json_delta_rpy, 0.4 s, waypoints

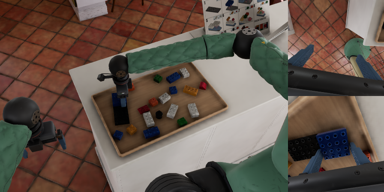R 696 255 30, 0 0 -100, 99 -10 0, 68. L 408 560 229, 0 0 -100, 0 -100 0, 110. Base. Camera -48 360 1033, 58 -16 -80, -26 -97 1

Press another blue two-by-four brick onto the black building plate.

{"right": {"position": {"x": -1.9, "y": -1.2, "z": 7.5}, "rotation": {"roll": -0.1, "pitch": 0.1, "yaw": 0.0}, "grip": 0.70}, "left": {"position": {"x": -2.2, "y": -1.1, "z": 1.6}}, "base": {"forward": -0.1, "left": 0.1, "turn_left": 0.0}}
